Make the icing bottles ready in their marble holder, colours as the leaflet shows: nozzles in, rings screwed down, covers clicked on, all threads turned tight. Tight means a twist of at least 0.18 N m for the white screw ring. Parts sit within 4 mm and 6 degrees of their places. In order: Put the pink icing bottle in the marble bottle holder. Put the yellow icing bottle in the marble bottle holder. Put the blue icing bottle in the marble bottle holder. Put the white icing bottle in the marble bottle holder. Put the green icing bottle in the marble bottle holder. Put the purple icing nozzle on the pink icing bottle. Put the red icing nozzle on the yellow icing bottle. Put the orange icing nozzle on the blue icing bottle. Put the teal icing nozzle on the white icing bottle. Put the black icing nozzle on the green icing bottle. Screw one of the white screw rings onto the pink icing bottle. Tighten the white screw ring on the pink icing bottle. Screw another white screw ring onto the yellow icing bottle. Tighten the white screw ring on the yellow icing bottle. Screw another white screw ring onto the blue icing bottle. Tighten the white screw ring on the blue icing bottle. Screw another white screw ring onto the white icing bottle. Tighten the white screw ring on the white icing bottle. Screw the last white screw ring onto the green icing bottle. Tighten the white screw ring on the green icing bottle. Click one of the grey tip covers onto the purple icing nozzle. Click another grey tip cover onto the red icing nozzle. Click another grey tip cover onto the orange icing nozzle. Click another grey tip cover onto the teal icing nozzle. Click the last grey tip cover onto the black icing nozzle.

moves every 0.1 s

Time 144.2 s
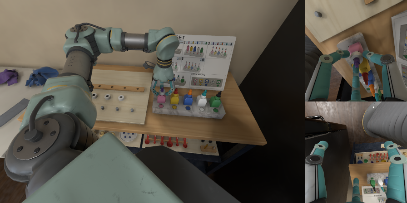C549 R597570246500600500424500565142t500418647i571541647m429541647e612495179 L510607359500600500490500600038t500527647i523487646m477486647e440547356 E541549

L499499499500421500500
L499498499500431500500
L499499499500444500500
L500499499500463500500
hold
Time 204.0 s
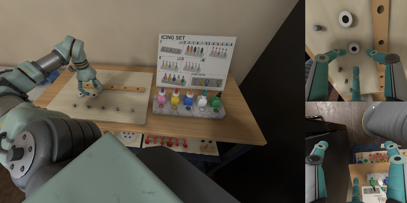C549 R598570246500600500424500565142t500418647i571541647m429541647e612496179 L417620374501600500478501598057t500537647i531482647m468482646e383568313 E541549

Le498501496
hold
L499500499501498500500
hold
hold
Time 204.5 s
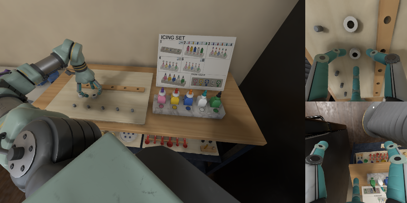C549 R598570246500600500424500565142t500418647i571541647m429541647e612496179 L414623375500600500470500595057t500537647i531482647m468482646e382569312 E541549

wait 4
L501498498
hold
hold
hold
L500503497t500495500i496502500m503502500
L500508496m504502500
L500514495t500494500i496503500m504502500
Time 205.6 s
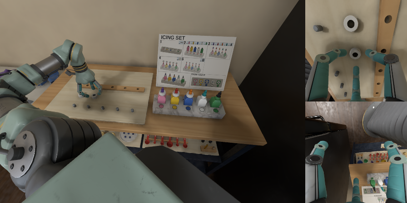C549 R597570246500600500424500565142t500418647i571541647m429541647e612496179 L415624374500600500470500595051t500533647i529483647m470483646e382569312 E541549

L500516496t500494500i496503500m504502500
L500513498t500494500i496503500m504502500e500497501
L500510498t500494500i496502500m504502500e500495502
Lt500494500i496502500m504502500
Lt500495500i496502500m504502500
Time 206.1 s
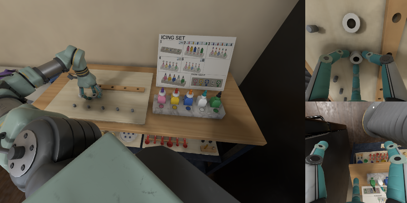C549 R598570246500600500424500565142t500418647i571541647m429541647e612496179 L415629373500600500470500595037t500525647i524486647m476486646e382569311 E541549

L500499499t500495500i496502500m504502500
Lt500495500i496502500m504502500
Lt500495500i496502500m504502500
L501496499t500497499i497502499m502502499
L507483498500498500500t500493497i491505496m508505496
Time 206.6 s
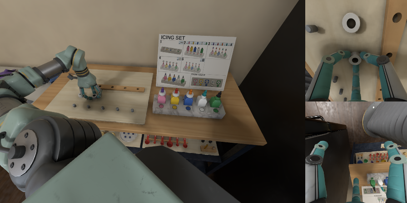C549 R597570246500600500424500565142t500418647i571541647m429541647e612496179 L415629374500600500470500595030t500520647i521488647m479487647e382569311 E541549

L516469496500495500500t500489494i486509492m514508493
L533459494500490500500t500488494i485509492m515509493
L548458492500487501500
L562463491500485500500e517486530
L569469490500484500500
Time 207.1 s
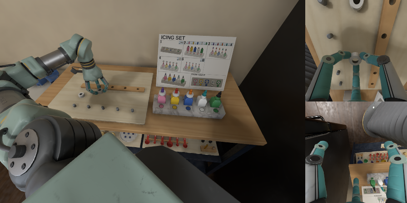C549 R598570246500600500424500565142t500418647i571541647m429541647e612496179 L429616372500600501458499591027t500519646i519488646m480488646e384564316 E541549

L573474489500483500500m515508493
L574476488499482500500
L574477488500482500500
L574477487500482500500
L575478487500483499500
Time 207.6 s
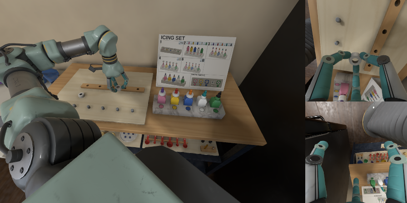C549 R597571246500600500424501565142t500418647i571541647m429541647e612496179 L454609368499600500440499580027t500519646i519488646m480488646e395554331 E541549

L575478488500483499500
L576479488500483499500
L576479488500482499500
L576479488500482499500
L576478488499482499500
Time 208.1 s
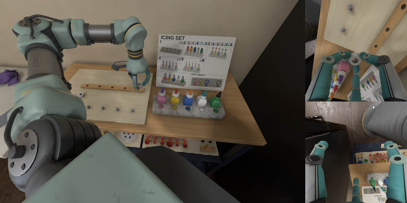C549 R597571246500600500424500565142t500418647i571541647m429541647e612496179 L484600364499600501423499563027t500519646i519488646m480488646e414539345 E541549

L575478488499482499500
L575478488500483499500
L575479488500483499500
L575479488500483499500
L575479488500483499500
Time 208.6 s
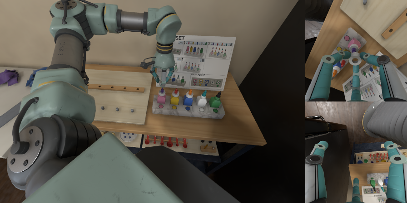C549 R597571246500600500424500565142t500418647i571541647m429541647e612496179 L512593361499600500411499545027t500519646i519488646m480488646e439531354 E541549

L575479487500483499500
L575479488500483499500
L575479488500483499500
L576482488500483499500i487510493m515507493
L575487488500483500500
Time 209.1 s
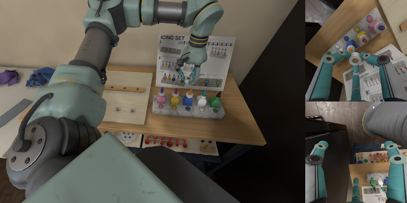C549 R597571246500600500424500565142t500418647i571541647m429541647e612496179 L540586357500600500403500524027t500519646i519489646m480488646e467526355 E541549

L571499488500483500500
L564513490501483500500
L547524492501485499500
L529529495501488499500
L513523497500492499500
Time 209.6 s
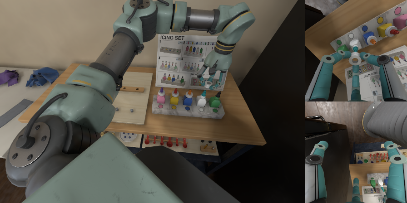C549 R597571246500600500424500565142t500418647i571541647m429541647e611496179 L560592354499600500400499504027t500519646i520489646m480488646e489529351 E541549

L504514499
hold
Li485508493
hold
hold
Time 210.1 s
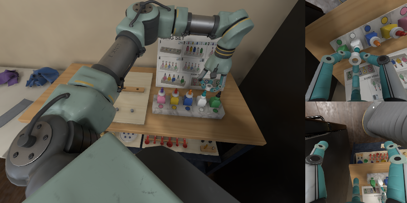C549 R597571246500600500424500565142t500418647i571541647m429541647e611496179 L561594354500600500400500502027t500519646i520489646m480488646e490532351 E541549

hold
hold
L497499500
hold
L497499500
hold
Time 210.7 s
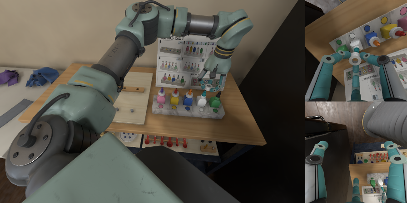C549 R597571246500600500424500565142t500418647i571541647m429541647e611496179 L561594354500600500400500502027t500519646i520488646m480488646e490532351 E541549

L498499500
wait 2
L497503500
L495507501
L495515501
L496521501
L498523500
